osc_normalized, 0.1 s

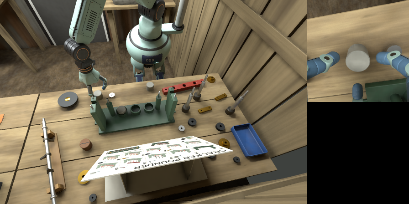R 335 -359 65, 0 1 -100, 63 78 0, 63, tips 0 -40 147, 34 20 147, -35 19 147. Base. Camera 872 -172 685, -55 13 -82, 18 98 4

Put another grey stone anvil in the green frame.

[0.001, 0.000, -0.044, -0.019, -0.003, -0.014, 0.25, 0.000, 0.000, 0.000, 0.000, 0.000, 0.000, 0.000, 0.000, 0.000, 0.000, 0.000, 0.000]
